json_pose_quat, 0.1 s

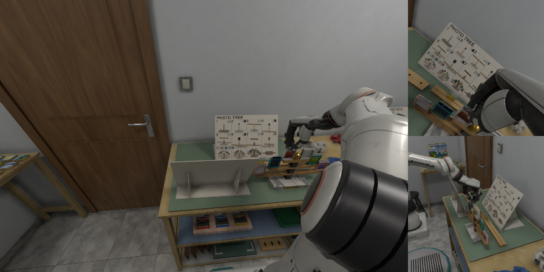R 506 -315 252, 6 -1 -100, 100 3 6, 0, tips 21 55 177, 34 76 178, 9 74 178, -15 61 79, -31 60 72. Base. Camera 30 147 635, 84 -8 -53, -9 -100 0
{"arm": {"position": [0.506, -0.315, 0.252], "rotation": [0.025, 0.695, 0.718, 0.017], "gripper": 0.000, "thumb": [0.021, 0.055, 0.177], "index": [0.034, 0.076, 0.178], "middle": [0.009, 0.074, 0.178], "ring": [-0.015, 0.061, 0.079], "little": [-0.031, 0.060, 0.072]}, "base": [0.000, 0.000, 0.000]}

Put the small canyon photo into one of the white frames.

{"arm": {"position": [0.506, -0.314, 0.256], "rotation": [0.024, 0.695, 0.719, 0.017], "gripper": 0.002, "thumb": [0.021, 0.053, 0.177], "index": [0.034, 0.078, 0.178], "middle": [0.009, 0.077, 0.178], "ring": [-0.014, 0.061, 0.080]}}
